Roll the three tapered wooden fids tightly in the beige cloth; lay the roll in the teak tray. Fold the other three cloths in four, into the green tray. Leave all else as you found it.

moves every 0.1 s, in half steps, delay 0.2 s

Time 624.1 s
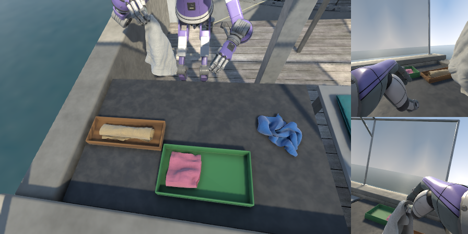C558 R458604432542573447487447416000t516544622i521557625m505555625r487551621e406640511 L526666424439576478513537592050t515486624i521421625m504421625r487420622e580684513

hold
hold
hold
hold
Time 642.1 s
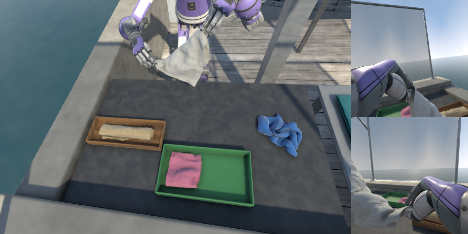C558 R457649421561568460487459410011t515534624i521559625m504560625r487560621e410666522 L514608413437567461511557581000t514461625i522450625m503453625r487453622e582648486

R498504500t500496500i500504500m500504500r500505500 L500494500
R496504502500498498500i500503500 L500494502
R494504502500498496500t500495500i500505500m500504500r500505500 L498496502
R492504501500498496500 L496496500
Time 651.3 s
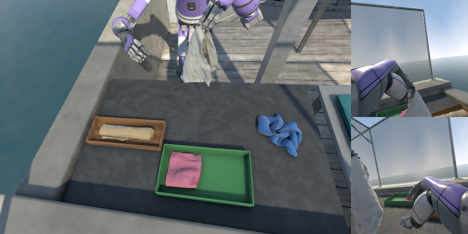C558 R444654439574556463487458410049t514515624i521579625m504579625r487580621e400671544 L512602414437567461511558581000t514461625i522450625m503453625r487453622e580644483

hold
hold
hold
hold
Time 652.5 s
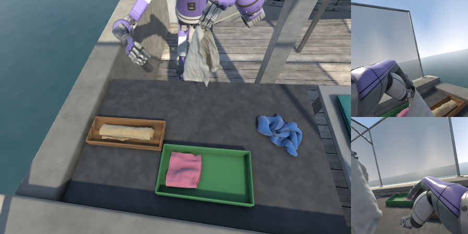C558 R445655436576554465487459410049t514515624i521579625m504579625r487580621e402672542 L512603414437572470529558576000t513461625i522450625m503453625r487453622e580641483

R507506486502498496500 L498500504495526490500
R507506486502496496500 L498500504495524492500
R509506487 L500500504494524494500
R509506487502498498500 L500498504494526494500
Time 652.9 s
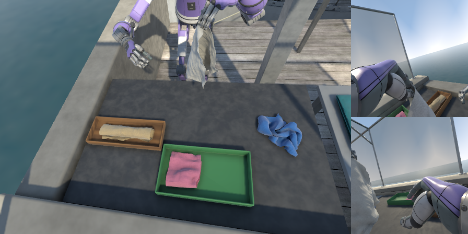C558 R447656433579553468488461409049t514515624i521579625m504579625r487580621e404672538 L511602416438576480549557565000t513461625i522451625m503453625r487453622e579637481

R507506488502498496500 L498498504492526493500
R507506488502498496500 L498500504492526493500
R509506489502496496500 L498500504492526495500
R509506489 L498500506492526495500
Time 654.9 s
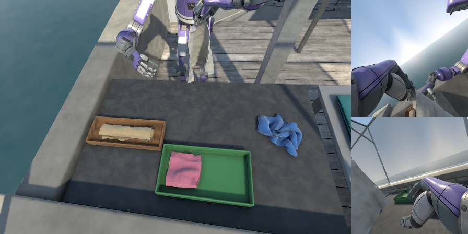C558 R455661423585548479494469405049t514515624i521579625m504579625r487580621e413671525 L509602422443582509581558488000t513461625i522451625m503452626r487453622e558606477

hold
hold
hold
hold
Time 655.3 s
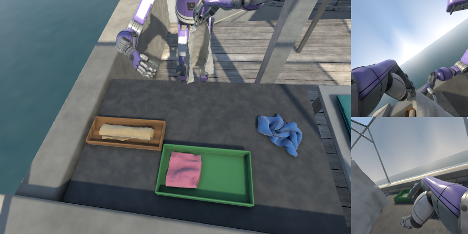C558 R455661423585548479494469405049t514515624i521579625m504579625r487580621e413671526 L509602422443582509581557488000t513461625i522451625m503452626r487453622e558606477

hold
hold
hold
hold
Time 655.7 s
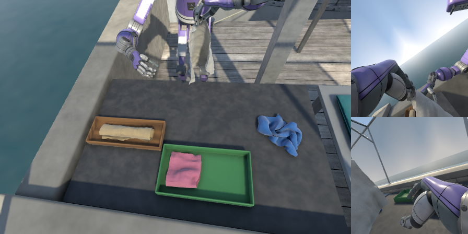C558 R455661423585548479494469405049t514515624i521579625m504579625r487580621e413671526 L509602422443582509581557488000t513461625i522451625m503452626r487453622e558606477

hold
hold
hold
hold
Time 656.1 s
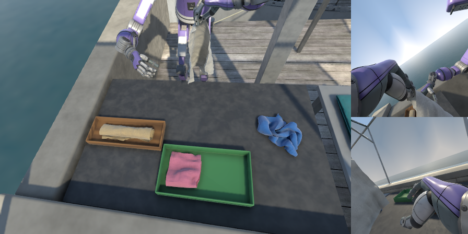C558 R455661423585548479494469405049t514515624i521579625m504579625r487580621e413671526 L509602422443582509581557488000t513461625i522451625m503452626r487453622e558606477

hold
L504500498498494498500
L506500498498486494500
L510500499497480492500
L512498501497474490500
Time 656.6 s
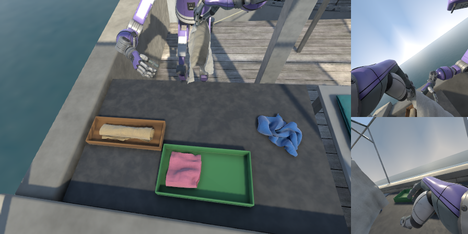C558 R455661423585548479494469405049t514515624i521579625m504579625r487580621e413671526 L510603421444583506582556490000t513461625i522451625m503452626r487453622e559608477

L512498501497472488500
L512500501497472488500
L512500499497474490500
L512500499497474490500
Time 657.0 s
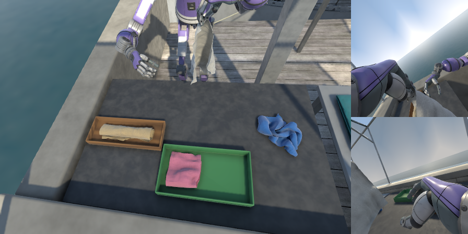C558 R455661423585548479494469405049t514515624i521579625m504579625r487580621e413671526 L512602421451587495587549505000t513461625i522451625m503453626r487453622e566618477

L512500499497474490500e533508508
L512500499497474490500e530502506
L514500499497472488500
L512500497497472488500
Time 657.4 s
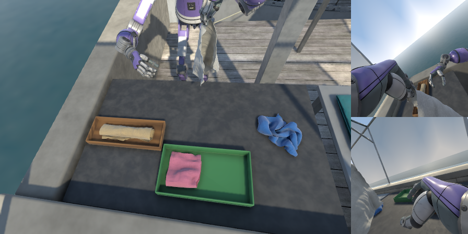C558 R455661423585548479494469405049t514515624i521579625m504579625r487580621e413671526 L515603420461590483588542521000t513461625i522451625m503453626r487453622e573621478

L510500497497474488500
L512500499497474488500
L512500499497472488500
L512498499497472490500
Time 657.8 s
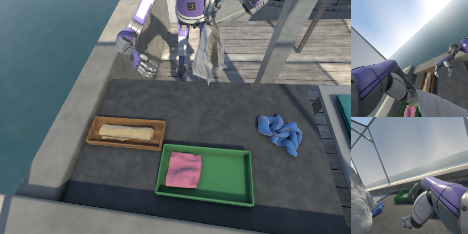C558 R455661423585548479494469405049t514515624i521579625m504579625r487580621e413671526 L518603419473593475586535538000t513460625i522451625m503453626r487453622e577622479

L510500497497474490500
L510500497497472488500
L512500497497472488500
L512500499497472488500
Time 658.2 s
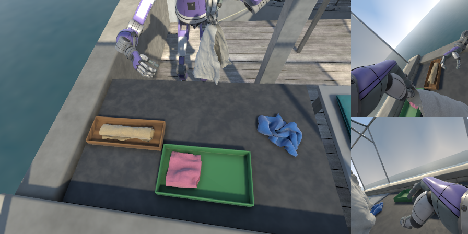C558 R455661423585548479494469405049t514515624i521579625m504579625r487580621e413671526 L521603419485594469580530552000t513460625i522451625m503453626r487453622e580621480

L512500497497474488500
L510500497499474488500
L510502497499472488500
L510500497497472488500
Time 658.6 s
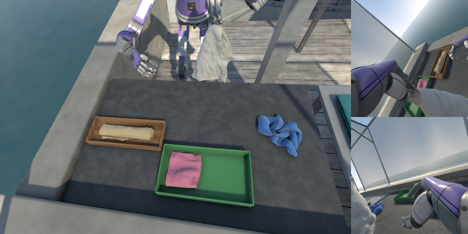C558 R455661423585548479494469405049t514515624i521579625m504579625r487580621e413671526 L525603418502594465568524569000t513460625i522451625m503453625r487453622e580618481

L510500497497474488500
L510502497497474488500
L510502497497472488500
L510500497497472488500
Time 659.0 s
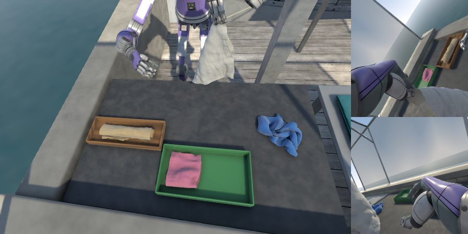C558 R455661423585548479494469405049t514515624i521579625m504579625r487580621e413671526 L527603417516592465557520580000t514460625i522451625m503453625r487453622e579615480

L510500495497472488500
L510500495497472488500
L510502495497474488500
L510502497497476488500
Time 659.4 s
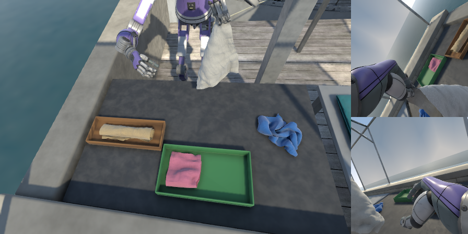C558 R455661423585548479494469405049t514515624i521579625m504579625r487580621e413671526 L530603416532589468539518590000t514460624i522451625m503453625r487453622e576612479

L508502497497480490500
L506502498498486494500
hold
hold
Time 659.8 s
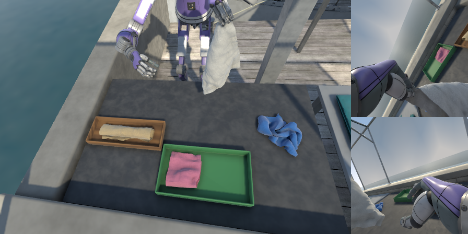C558 R455661423585548479494469405049t514515624i521579625m504579625r487580621e413671526 L533604416544586473525518595000t514460624i522451625m503454625r487453622e572610479

L500498500500500500500
hold
hold
hold
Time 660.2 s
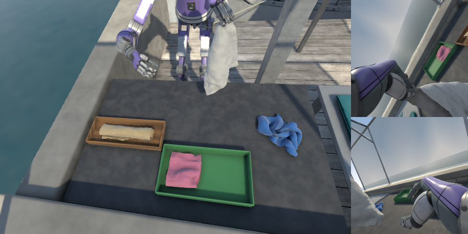C558 R455661423585548479494469405049t514515624i521579625m504579625r487580621e413671526 L533604416545585474523517596000t514460624i522451625m503454625r487453622e571610479

hold
hold
hold
hold
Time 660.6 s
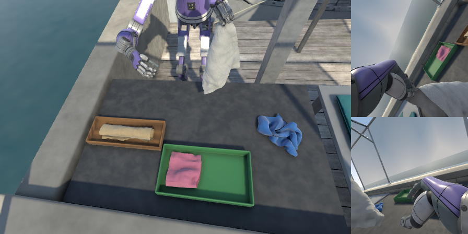C558 R455661423585548479494469405049t514515624i521579625m504579625r487580621e413671526 L533604416545585473523517596000t514460624i522451625m503454625r487453622e571610479

hold
hold
hold
hold
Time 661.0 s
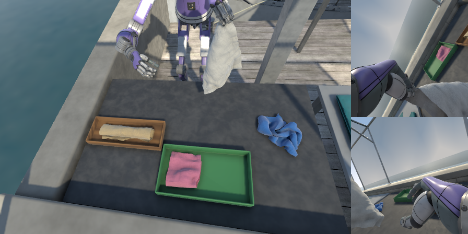C558 R455661423585548479494469405049t514515624i521579625m504579625r487580621e413671526 L533604416545585473523517596000t514460624i522451625m503454625r487453622e571610479

hold
hold
hold
hold
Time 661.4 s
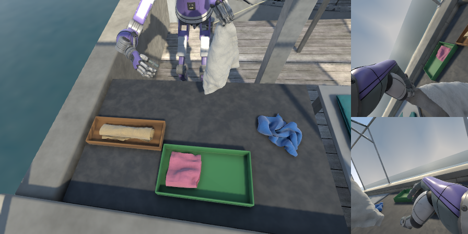C558 R455661423585548479494469405049t514515624i521579625m504579625r487580621e413671526 L533604416545585473523517596000t514460624i522451625m503454625r487453622e571610479

hold
hold
hold
hold
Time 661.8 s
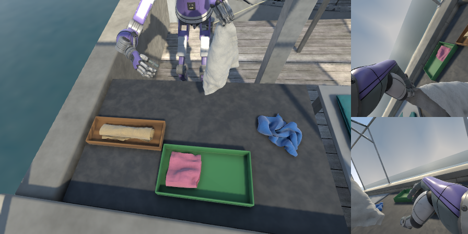C558 R455661423585548479494469405049t514515624i521579625m504579625r487580621e413671526 L533604416545585473523517596000t514460624i522451625m503454625r487453622e571610479

hold
hold
hold
hold
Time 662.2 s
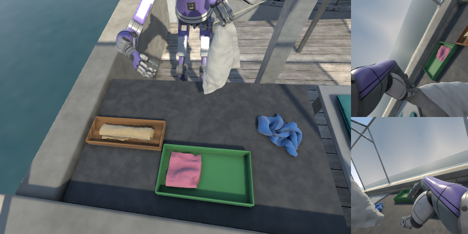C558 R455661423585548479494469405049t514515624i521579625m504579625r487580621e413671526 L533604416545585473523517596000t514460624i522451625m503454625r487453622e571610479

hold
hold
hold
R513500513500504498500 L494500496500494500500
R526500526498510498500t501499500i500501500m500501500 L486500493500488500500
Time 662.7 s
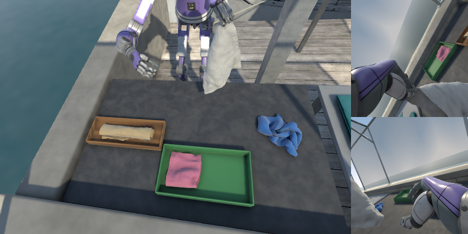C558 R455661423585548479494469405049t514515624i521579625m504579625r487580621e413671526 L533604416545585473523517596000t514460624i522451625m503454625r487453622e571610479

R537498537496516496500 L478500492500482500500
R545496543496518496500t500498500r500501500 L479500490500480498500
R553496546496520496500 L477500488500480500500t504473488
R559496546494522496500i500501500m500501500 L477500488498480500500
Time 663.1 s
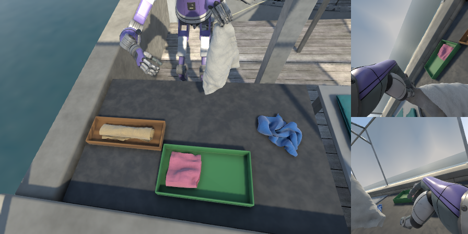C558 R460661427584546472487468406051t515514624i521580625m504580625r487580621e412675531 L531604414547585477516517597000t514460624i522451625m503454625r487453622e566608478

R559494542494522494500t500499500r500501500 L479500488498480500500
R558492536494522496500t500499500i500501500m500501500r500501500 L481500491500482500500
R558492530494522496500 L481500491500484500500i497517492
R560494528494524496500t500499500i500501500m500501500r500502500 L481500491500484500500
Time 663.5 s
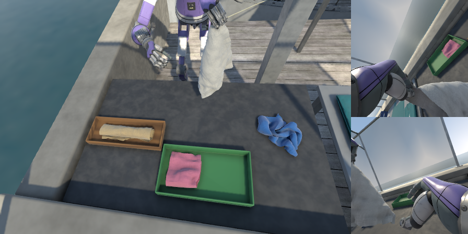C558 R472660436580542458471465411053t515513624i521581625m504581625r487581621e419685540 L526604412550585484501518598000t514460624i522451625m503454625r487453622e556605477

R562494524494524498500e601540521 L483500491500486500500
R563492518492524497500t500498500i500502500m500502500e585526518 L486500493498488500500
R563492516492524497500e579518516 L486500493498488500500
R563490514492524497500r500501500e577512515 L486500493500490500500
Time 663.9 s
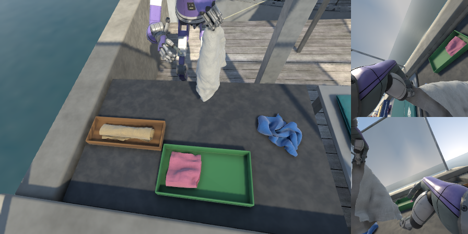C558 R485658442573538443455463419054t515512624i521581625m504582625r487583621e440696545 L522604411551586491489517598000t514459624i522450625m503454625r487453622e547602478

R565490513492524497500e579506514 L486500495500490500500
R563490511492524497500t500499500i500501500m500501500r500501500e577502511 L490498495498490500500
R564490509492524499500e572498507 L492500495498492498500
R562490504492522499500t500499500r500501500e564492503 L492500497500494498500
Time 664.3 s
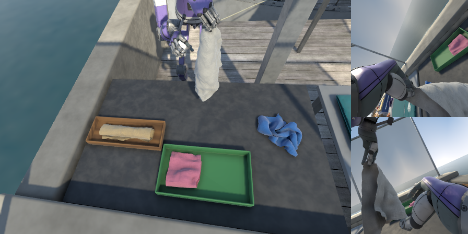C558 R498656444562532429441460430057t515511624i521583625m504583625r487584621e458698548 L519604410552586495481517597000t515459624i522450625m503454625r487453622e540600480

R550490502494518500500e548492499 L494500498500496500500
R530494502496512500500e530494498 L496500498
R514498501e514498499 L498500498500498500500
Re502500498
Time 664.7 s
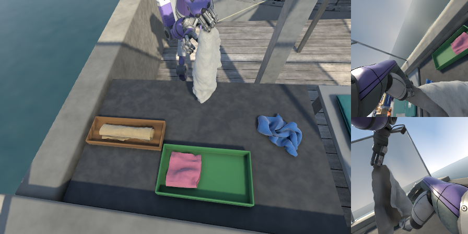C558 R510653445550528418430457443059t515510624i521584625m504584625r487584621e471697549 L518604409552585497476518596000t515459624i522450626m503454625r487453622e535598481

R500500500
hold
hold
hold
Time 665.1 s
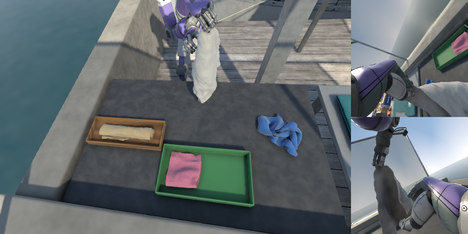C558 R512653445548527417429457445059t515510624i521584625m504584625r487585621e473697549 L518604409552585498475518595000t515459624i522450626m503454625r487453622e534598482

hold
hold
hold
hold
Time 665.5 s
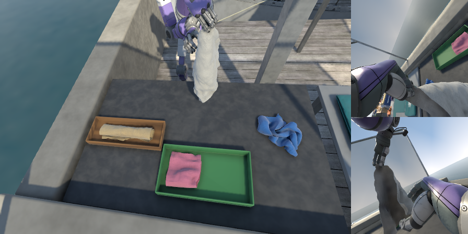C558 R512653445548527417429457445059t515510624i521584625m504584625r487585621e473697549 L518604409552585498475518595000t515459624i522450626m503454625r487453622e534598482

hold
hold
hold
hold
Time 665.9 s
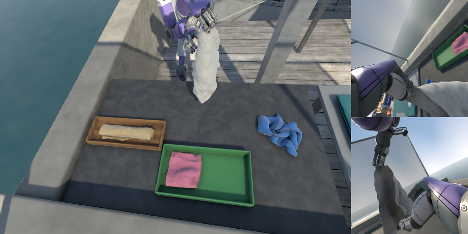C558 R512653445549527417429457445059t515510624i521584625m504584625r487585621e473697549 L518604409552585498475518595000t515459624i522450626m503454625r487453622e534598482

hold
hold
hold
hold
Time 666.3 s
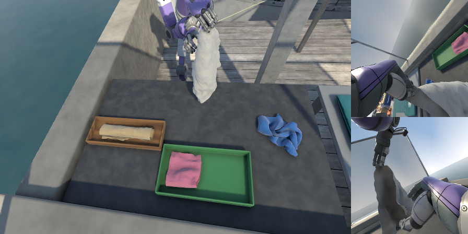C558 R512653445548527417429457445059t515510624i521584625m504584625r487585621e473697549 L518604409552585498475518595000t515459624i522450626m503454625r487453622e534598482

hold
hold
R503500488t500501500i500499500m500499500r500499500e495498488
R506500476t500503500i500497500m500497500r500497500e490494471
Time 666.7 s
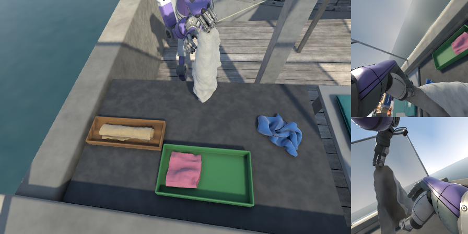C558 R512653445548527417429457445059t515510624i521584625m504584625r487585621e473697549 L518604409552585498475518595000t515459624i522450626m503454625r487453622e534598482

R506500466t500504500m500499500r500496500e483490459
R507500460t501511499i500494500m500497500r500494500e479488450
R509500459t500504500i500496500m500496500e478484448
R507500462t500504500m500498500r500495500e477484452
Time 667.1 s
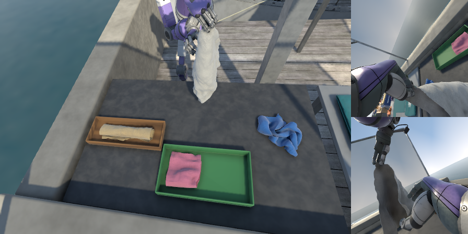C558 R513653440548527417429457445055t515512624i521581625m504582625r487582621e471696543 L518604409552585498475518595000t515459624i522450626m503454625r487453622e534598482

R504500474t500511499i499493500m500495500e480486465
R503500486t500502500i500497500e484492477
R502500494t500505500i500496500e491496487
Rt500495501i500501500m500498500
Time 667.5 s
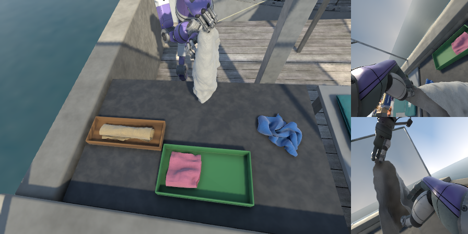C558 R514653433548527417429457445043t515519624i521576625m504579625r487576621e467692534 L518604409552585498475518595000t515459624i522450626m503454625r487453622e534598482

hold
Rt500499500i500499500m500498500r500498500
Rt500504500m501500500r500497500
Rt501512498i500494499m500498499
Rt500502500i500499500m500499500
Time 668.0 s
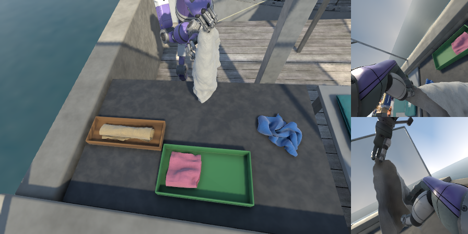C558 R515653432548527417429457445040t515520624i521574625m504575625r487575621e465692532 L518604409552585498475518595000t515459624i522450626m503454625r487453622e534598482

Rt500508498i500495499m500496499r500496500
Rt499497501i500500501m500499501r500498500
Rt500499500m500501500r500497500
Rt501507499i500496500m500499500
Rt500500501i500498500m500498500
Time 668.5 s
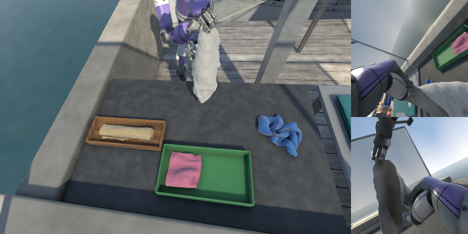C558 R515653432549527417429457445028t515527624i521569625m504572625r487571621e465692532 L518604409552585498475518595000t515459624i522450626m503454625r487453622e534598482

Rt500500501i500497500m500496501r500497500
Rm500496500
Rt500501500m500501500r500496500
Rt500508498i500496499m500499499r500495500
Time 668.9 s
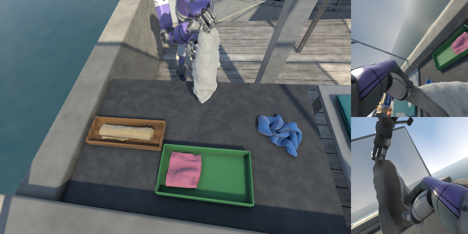C558 R515653432549527417429457445025t515528624i521567625m504570625r487568621e465692532 L518604409552585498475518595000t515459624i522450626m503454625r487453622e534598482

Rt500502500i500497500m500498500r500499500
Rm500496500r500499500
Rm500496501
Rt500502500i500499500m500501500r500497500
Rt501511497i500494498m500498499
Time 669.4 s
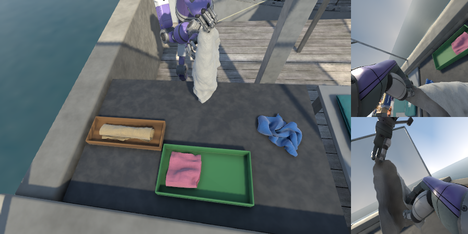C558 R515653432549527417429457445019t515531624i521564625m504567625r487565621e465692532 L518604409552585498475518595000t515459624i522450626m503454625r487453622e534598482

Rt500502500i500498500m500495500
Rt500506498i500496499m500497499
Rt499496501i500501501m500500501
Rt500499500m500499500r500498500
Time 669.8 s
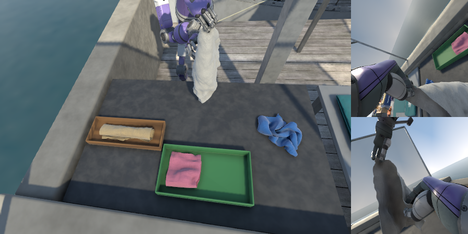C558 R515653432549527417429457445011t516536623i521560625m504563625r487562621e465692532 L518604409552585498475518595000t515459624i522450626m503454625r487453622e534598482

Rt500506499i500497499m500497500r500495500
Rt500499501i500499500m500498500r500499500
Rt500499500r500497500
Rt501506498i500495499m500498499r500497500
Rt500499500i500499500m500498500r500499500
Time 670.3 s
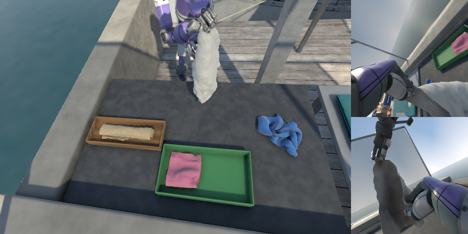C558 R515653432549527417429457445007t515537623i521558625m504561625r487559621e465692532 L518604409552585498475518595000t515459624i522450626m503454625r487453622e534598482

Rt500503500i500498500m500499500r500498500
Rt501510497i500495498m500497499
Rt502520492i499489496m500494498r500498500
Rt502520491i499489495m500493497r500498500
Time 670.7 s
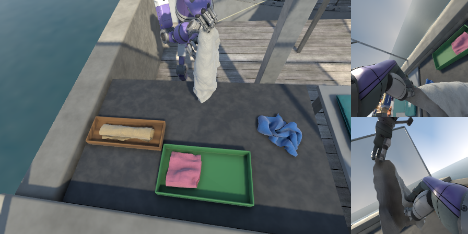C558 R515653432549527417429457445005t516538623i521557625m504560625r487557621e465692532 L518604409552585498475518595000t515459624i522450626m503454625r487453622e534598482

Rr500498500
Ri500488496
hold
Rr500499500
